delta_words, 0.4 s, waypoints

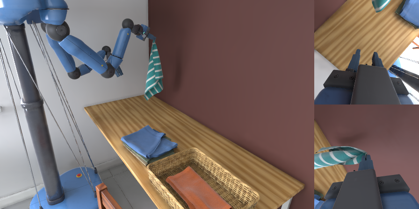R -26 166 1579, 71 42 56, 44 -89 12, 2. L -313 478 1753, 47 86 -22, -42 0 -91, 38. Base. Camera 805, 0 39 92, 100 0 0

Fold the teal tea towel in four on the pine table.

R left 20 up 5 near 10 cw 5 close 2 L right 15 down 20 near 20 tipnear 4 cw 1 tipright 9 open 1 B500500500
